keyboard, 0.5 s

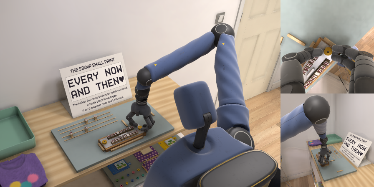R 71 1258 1373, 0 100 -1, 92 -1 -40, 24, tips 0 -24 159, 15 23 160, -15 23 160. Base. Camera 1310, 4 60 80, 100 -6 0

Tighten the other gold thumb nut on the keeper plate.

> x9 thumb 0 5 0 index 0 -5 0 middle 0 -5 0
